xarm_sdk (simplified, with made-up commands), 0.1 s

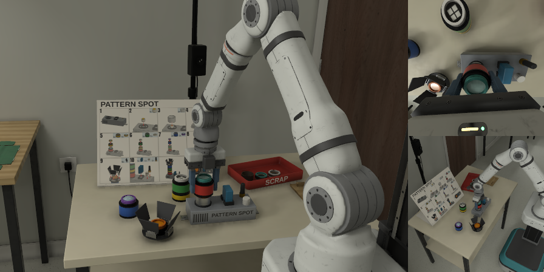R 209 -470 99, 0 -1 -100, -100 -9 0, 58. Base. Camera 478 619 666, -22 -91 -34, -97 22 4
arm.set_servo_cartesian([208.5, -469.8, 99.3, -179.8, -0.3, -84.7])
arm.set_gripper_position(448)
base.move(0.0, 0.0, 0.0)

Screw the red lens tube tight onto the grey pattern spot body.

arm.set_servo_cartesian([208.5, -469.8, 86.1, -179.8, -0.3, -84.7])
arm.set_gripper_position(374)
base.move(0.1, 0.0, 0.0)
